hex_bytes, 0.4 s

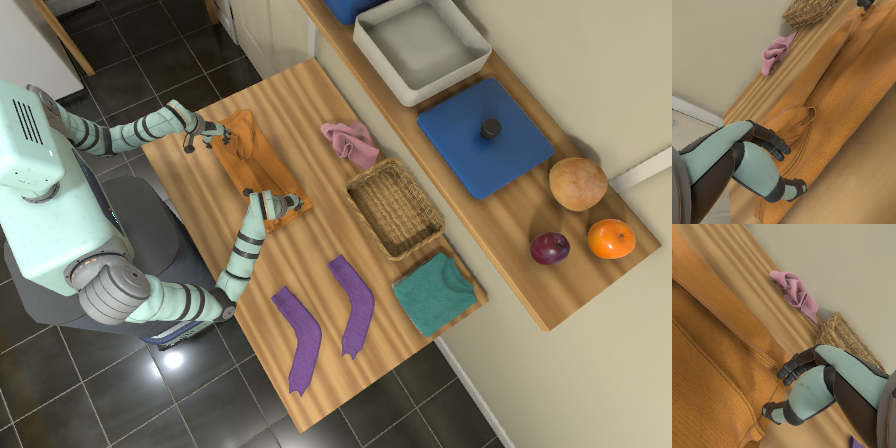R -57 1184 428, -8 100 -5, 81 10 58, 34, tips 12 16 105, 18 63 105, 4 63 105. L -288 1180 646, -9 99 -5, -88 -11 -47, 36, tips 13 -15 104, 18 -64 105, 3 -64 105. Base. Camera 1221, 7 95 31, 100 -8 0

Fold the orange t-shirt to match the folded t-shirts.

87072166F73D7E16978A67FF7F380080080C80080080F8017C181C6828C17F996C8477FE80D800800800800800800800800800800
